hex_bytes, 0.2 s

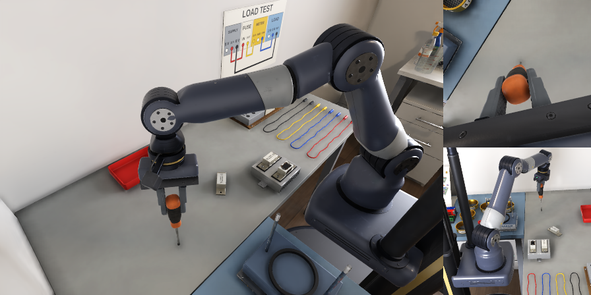R -84 462 330, 3 98 -18, -99 0 -16, 29. Base. Camera 637, 3 65 76, 100 -5 0

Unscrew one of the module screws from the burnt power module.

7FF80580B7FB6807FBFFF800800800
